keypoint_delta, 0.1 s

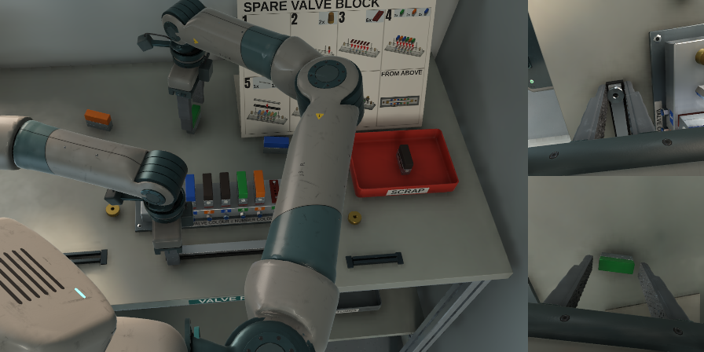R -103 1005 840, 0 100 0, 24 0 97, 70. L -121 1040 514, 0 100 0, -11 0 99, 26. Base. Camera 1854, 4 83 56, 100 -5 0

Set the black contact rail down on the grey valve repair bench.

R500518501 L500500500501499490499499510 B500500500
